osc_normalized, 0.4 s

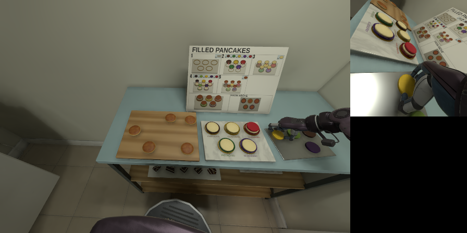R 539 -334 6, 0 0 -100, 41 91 0, 27, tips 13 13 91, 13 67 91, 5 38 53, -8 36 47, -18 35 43. Base. Camera 124 18 507, 61 18 -77, 28 -96 0

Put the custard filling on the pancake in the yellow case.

[-0.002, -0.002, 0.066, 0.000, 0.000, 0.000, 0.70, 0.000, 0.000, 0.000, 0.000, 0.000, 0.000, 0.000, 0.000, 0.000, 0.000, 0.000, 0.000, 0.000, 0.000, 0.000, 0.000, 0.000, 0.000]
